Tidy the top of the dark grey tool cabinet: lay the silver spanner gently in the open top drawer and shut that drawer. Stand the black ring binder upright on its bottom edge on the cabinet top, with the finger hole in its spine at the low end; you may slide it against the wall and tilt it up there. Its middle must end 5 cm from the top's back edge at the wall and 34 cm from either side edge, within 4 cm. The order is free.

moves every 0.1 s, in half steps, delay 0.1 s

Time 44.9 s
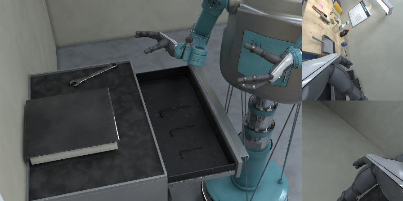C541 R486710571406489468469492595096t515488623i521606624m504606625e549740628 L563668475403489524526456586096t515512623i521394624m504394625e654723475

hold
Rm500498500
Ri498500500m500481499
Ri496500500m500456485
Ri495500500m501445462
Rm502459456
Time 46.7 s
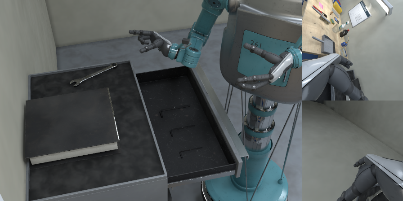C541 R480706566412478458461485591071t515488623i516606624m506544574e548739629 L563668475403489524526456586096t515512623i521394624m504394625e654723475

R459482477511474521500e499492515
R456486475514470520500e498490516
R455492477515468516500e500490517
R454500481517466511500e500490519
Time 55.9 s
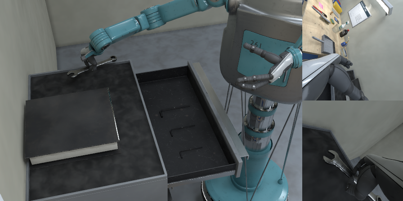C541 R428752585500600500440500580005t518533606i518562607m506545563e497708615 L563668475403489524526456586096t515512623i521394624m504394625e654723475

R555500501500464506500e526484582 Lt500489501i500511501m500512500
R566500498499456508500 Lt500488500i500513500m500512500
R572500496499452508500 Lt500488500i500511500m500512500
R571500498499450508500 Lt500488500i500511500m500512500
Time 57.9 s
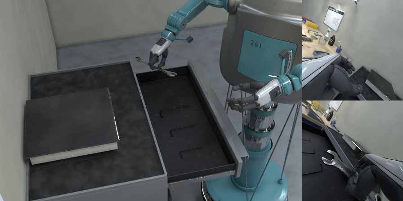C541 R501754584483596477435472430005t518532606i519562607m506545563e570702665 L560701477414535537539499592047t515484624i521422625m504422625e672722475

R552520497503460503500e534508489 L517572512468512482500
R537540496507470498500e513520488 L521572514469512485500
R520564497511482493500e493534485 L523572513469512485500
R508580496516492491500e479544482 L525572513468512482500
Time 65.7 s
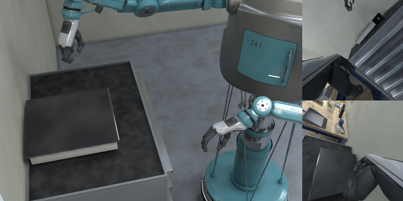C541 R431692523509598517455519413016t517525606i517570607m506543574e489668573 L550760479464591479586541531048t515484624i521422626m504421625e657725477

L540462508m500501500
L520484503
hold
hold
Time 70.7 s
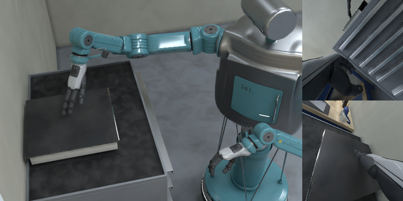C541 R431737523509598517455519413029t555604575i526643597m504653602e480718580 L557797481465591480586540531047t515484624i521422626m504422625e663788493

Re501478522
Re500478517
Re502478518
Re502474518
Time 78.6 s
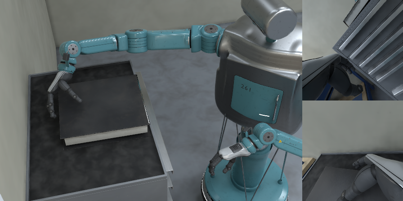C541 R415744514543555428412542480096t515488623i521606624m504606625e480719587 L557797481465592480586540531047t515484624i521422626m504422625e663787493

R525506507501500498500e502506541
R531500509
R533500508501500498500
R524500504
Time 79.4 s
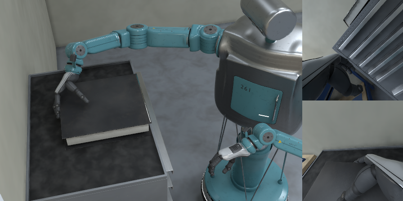C541 R421745515544555429412543479096t515488623i523610623m506612624e480720597 L556797480465592480586540531047t515484624i521422626m504422625e663788493

R512488502i497492503m497489503
R514476503i497492503m497488503
R514464503m497486503
R518452504501502496500i498491503m497485502
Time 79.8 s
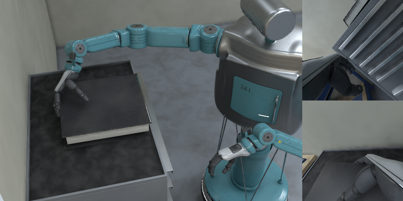C541 R421741515544555429412544479096t515488623i521608623m505613624e480719597 L556797480465592480586540531047t515484624i521422626m504422625e663788493

R519442505502502494500m497484502
R522436504503502492500i499492503m497482503
R524432504503500492500m497480502
R528430506505500493500i499493502m497479502
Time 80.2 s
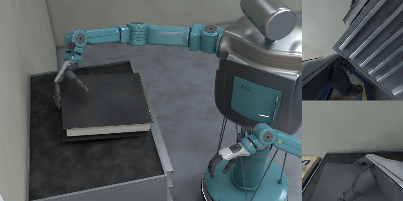C541 R423730516545554429413546480096t515488623i520605624m505613624e480716597 L556797480465592480586540531047t515484624i521422626m504422625e663788493

R532430505505500491500m497478502
R536428507505498491500i500496501m496478502
R540430508505496491500i500498501m496477502
R544432507506498489500i500501500m496477502
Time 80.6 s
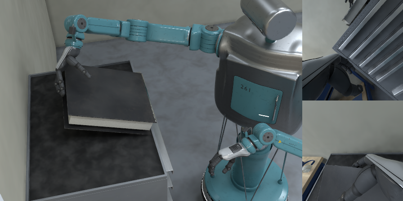C541 R428716517547554430415548480096t515488623i520600626m506610624e480711594 L556797480465592480586540531047t515484624i521422626m504422625e663788493

R547434506508498490500i500503499m495477502
R550436508506496489500i501504499m495476502e505466491
R552440508506496489500i501504499m494475502
R550450508506498489500i501504499m494475502
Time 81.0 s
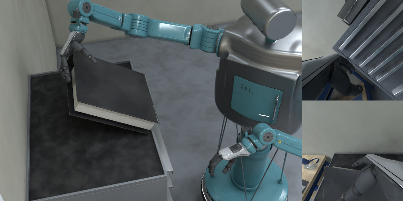C541 R436700519549555432416551481096t515488623i521603625m506609624e481703593 L556797480465592480586540531047t515484624i521422626m504422625e663787493

R543464505506498489500i500503499m494475502
R529482502
R519498500m493477501
hold
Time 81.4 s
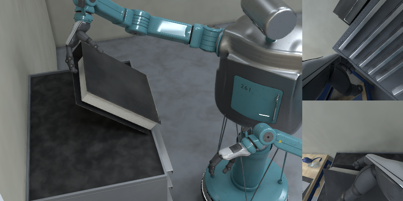C541 R440694520549555433417552482096t515488623i521606624m506604625e482701592 L557797481465592480586540531047t515484624i521422626m504422625e663787493

hold
Rm492480501
Rm492481501
hold
Rm492482502
hold
Rm492482502
hold
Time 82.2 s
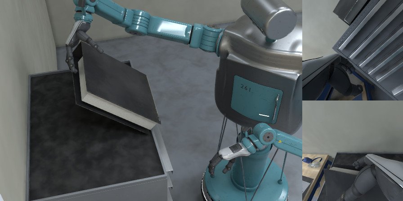C541 R440694520549555432416552481096t515488623i521606624m505606626e482701593 L557797480465592480586540531047t515484624i521422626m504422625e663787493

Rt500507502i500498501m494487501
R511508500506498489500t500512501i500492501m498489500
Rt500515501i500489501m499487500
R511504500504498489500t500511500i500487500
R511500498503498491500t500511500i500489500m497486501
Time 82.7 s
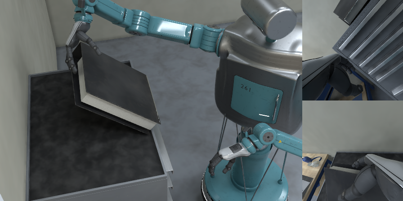C541 R440694520550555433417553482088t516500625i521598626m507608624e482701592 L557797480465592480586540531047t515484624i521422626m504422625e663787493

R516496497505496491500t499512500i500488500m496486501
R517492500t500513500i500488500m496485501
R519490500506496494500t500514500i500488500
R521490501506496494500t500512500i500488500m496485502
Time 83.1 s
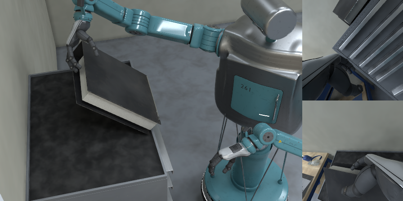C541 R441693520552555435418555482065t515514625i521582625m508607624e482699590 L557797480465592480586540531047t515484624i521422626m504422625e663787493

R522490499507496492500t500509500i500488500m496485502
R523490502t500509500i500488500
R525490501507496492500t500509500i500488500
R525488501507494492500t500508500i500494500
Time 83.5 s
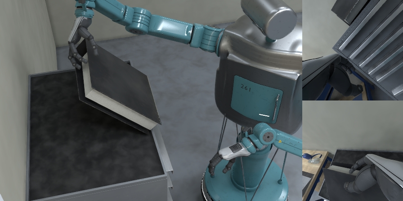C541 R444690521553557437419556482044t515527625i521567626m509604624e482697589 L557797480465592480586540531047t515484624i521422626m504422625e663787493

R525490501t500503500i500496500m495486501
R525492501505496491500t500502500m495486501
R525494501507496492500m495486501
R525496501507496492500m495486502
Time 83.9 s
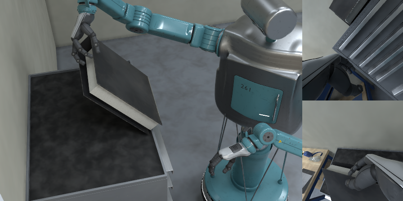C541 R447686521555558439420557482032t515533625i521560626m509602624e483695587 L557797481465592480586540531047t515484624i521422626m504422625e663787493

R523498500507496492500m495486502
R522502499505494491500m495486502
R520504499505496491500m495487501
R518506498506496489500m495488501
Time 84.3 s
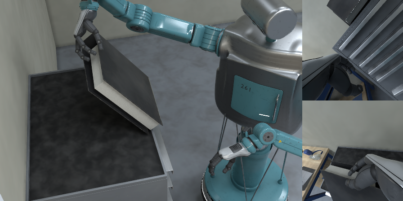C541 R450684522556559442420558482028t515534625i521560626m509594625e484693587 L557797481465592480586540531047t515484624i521422626m504422625e663787493

R514510497m495488501
R510514497m495488501
R507516498m496489502
R505516498m496490502
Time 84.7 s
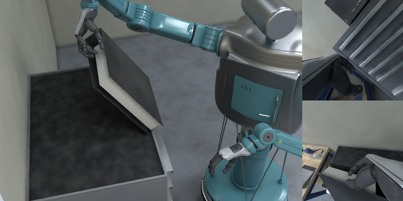C541 R451684522557559443421559482020t515534625i521560626m508580624e484692586 L557797481465592480586540531047t515484624i521422626m504422625e663787493

R503516499m497491502
R501516498m497492502
R500516500i500499500
R499514502t500505498i500496498m498506502
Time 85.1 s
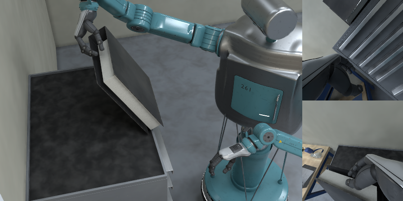C541 R450685521558558443422560482010t515534625i521560626m505560622e484692585 L557797480465592480586540531047t515484624i521422626m504422625e663787493

R499514502t500500499i501500500m499503504
R499514502t500499500m499502504
R499514502i500502501m499501505
R499514502504498499500
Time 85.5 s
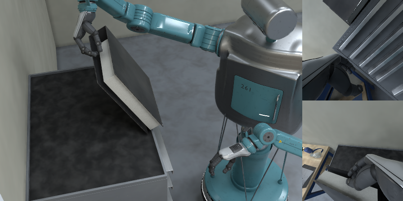C541 R449685521559558443423561482006t515535624i521559626m505555622e484692584 L557797480465592480586540531047t515484624i521422626m504422625e663787493

R504512501502498507500m498508506
R508510503499500515500m498510507
R511510504497500525500m498512508
R515510505497498533500m498514508
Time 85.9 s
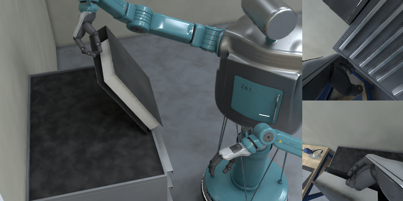C541 R449686521555561443419556481006t515534624i521559626m505552622e483694586 L557797480465592480586540531047t515484624i521422626m504422625e663787493

R515512505498498535500m498516508
R515516505498498535500m498517507
R515518505499498533500m498514506
R515518505499498533500
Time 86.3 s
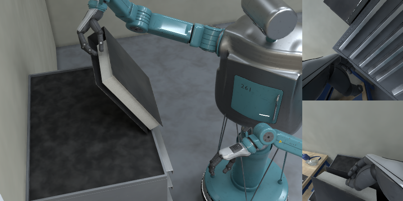C541 R450685522537571440407531479012t515534624i521559626m504564627e482699595 L557797480465592480586540531047t515484624i521422626m504422625e663787493

R515514505499498527500m498497500
R510512508499498521500t496491502m498494499
R506510506500498511500t494488503m499491498
Rt492487504m500489497
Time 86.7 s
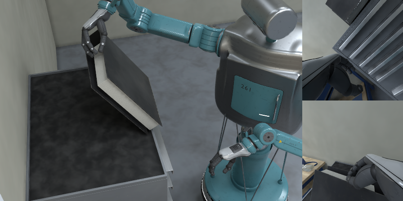C541 R451686523520575437403508478008t520543622i521559626m503573631e483704603 L557797480465592480586540531047t515484624i521422626m504422625e663787493

Rt491485504m500487496
Rt489484504m501486495
Rt488484503m501486494
Rt487483503m501486494
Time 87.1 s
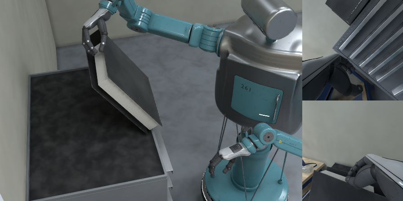C541 R451685524519575437403506478007t521540623i521559626m503565628e483704604 L557797480465592480586540531047t515484624i521422626m504422625e663787493

Rt485483502m501488494
R503516499t484476501i500506500m500497496
R499516497503500497500t483468500i500512500m500506497
R496516499501500496500t483460498i500516500m499517499
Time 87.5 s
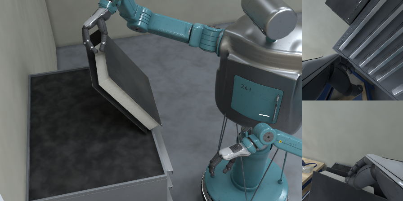C541 R451685524519575437403506478005t520538623i521560626m504556623e483704604 L557797480465592480586540531047t515484624i521422626m504422625e663787493

R496516499501498496500t482452496i500517500m500523503
R499518497501498498500t481452494i500516500m500520503
R499522496501498498500t479459493m501514503
R498528493503498497500t476470492m500507501
